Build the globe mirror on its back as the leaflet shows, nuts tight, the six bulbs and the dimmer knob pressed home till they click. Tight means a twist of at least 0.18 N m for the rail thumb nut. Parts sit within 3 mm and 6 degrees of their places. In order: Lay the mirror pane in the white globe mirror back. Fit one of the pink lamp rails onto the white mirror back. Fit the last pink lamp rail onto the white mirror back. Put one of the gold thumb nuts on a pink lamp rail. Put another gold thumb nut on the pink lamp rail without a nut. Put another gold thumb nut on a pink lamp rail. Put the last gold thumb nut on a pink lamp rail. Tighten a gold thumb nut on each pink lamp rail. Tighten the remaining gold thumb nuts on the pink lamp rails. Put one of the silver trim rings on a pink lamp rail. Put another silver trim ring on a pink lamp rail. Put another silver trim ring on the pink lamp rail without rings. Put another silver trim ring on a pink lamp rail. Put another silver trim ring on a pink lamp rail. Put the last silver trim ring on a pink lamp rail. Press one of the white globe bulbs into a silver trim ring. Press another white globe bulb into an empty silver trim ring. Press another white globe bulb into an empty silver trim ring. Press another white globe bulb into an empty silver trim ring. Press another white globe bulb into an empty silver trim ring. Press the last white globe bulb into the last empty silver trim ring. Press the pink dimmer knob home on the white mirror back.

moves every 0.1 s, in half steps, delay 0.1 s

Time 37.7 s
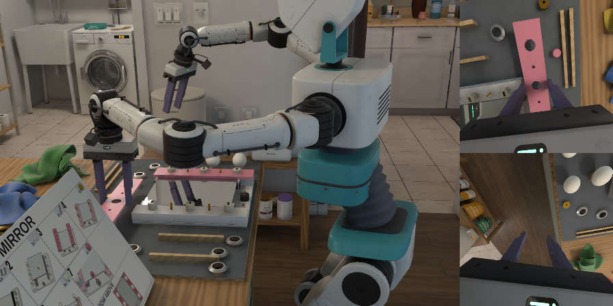C520 R444621691472595516452500412056e538555685 L423644557499600501401499514057e474588503

L559474497498552499500
L557488498500562500500
L555498497501566498500
L554498499501568498500
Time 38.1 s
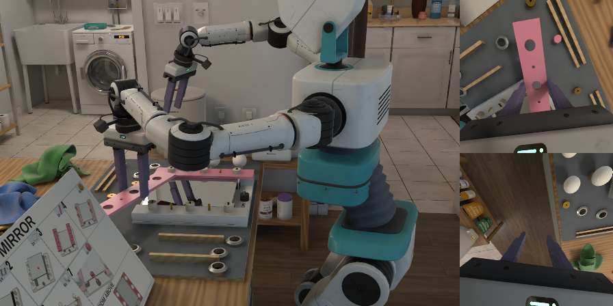C520 R444621691472595516452500412056e538555685 L435639556499600500415499553057e477586496

L554498499498568499500
L555498497498566499500
L554498499500566500500e515496478
L554496499501568498500e516492479
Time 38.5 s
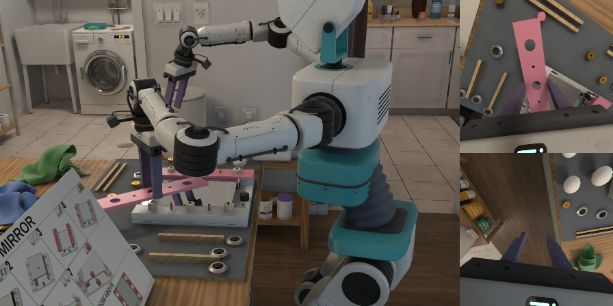C520 R444621691472595516452500412056e538555685 L447639556499600500453500588057e481587491

L555496497501568498500
L558498496500564500500
L568502498498548499500
L574510496498530499500
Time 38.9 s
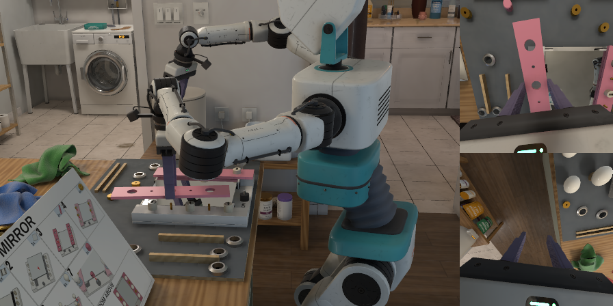C520 R444621691472595516452500412056e538556685 L460639555499600500501500600057e484586486

L552518498501514498500
L526522499501504498500
L509518501
L502510501
